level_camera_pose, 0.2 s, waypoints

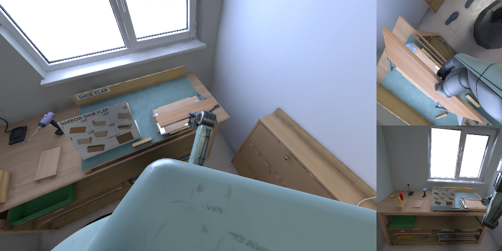R 19 683 568, -48 27 84, 22 96 -19, 7, tips 19 51 147, 30 78 148, 7 75 148, -13 52 67. Base. Head -75 55. Camera 934, 0 82 58, 100 0 0
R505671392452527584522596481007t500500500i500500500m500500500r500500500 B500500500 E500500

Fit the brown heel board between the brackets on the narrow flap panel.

R504672393453527584521596481000t501529486i499489497m500483493r500499500
